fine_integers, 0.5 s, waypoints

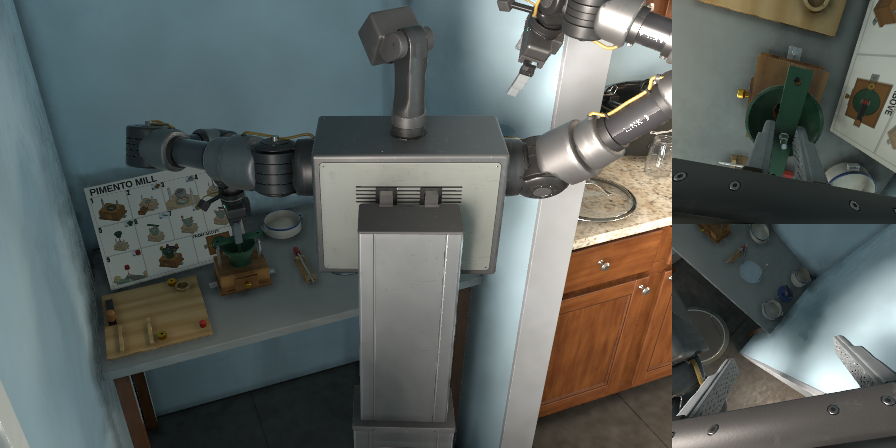R 217 -225 714, 52 20 -83, 85 -22 48, 110. L 424 452 151, 0 0 -100, 92 38 0, 22. Base. Camera -1101 55 1201, 83 6 -55, 6 -100 -3
21672,-22534,71436,21720,18274,8153,11000,42417,45222,15081,-17425,-26118,2,2180,0,0,0

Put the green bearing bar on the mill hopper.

21708,-22553,71427,21723,18275,8153,11000,42403,45228,14856,-17433,-26126,-14,4,-8,2,-4
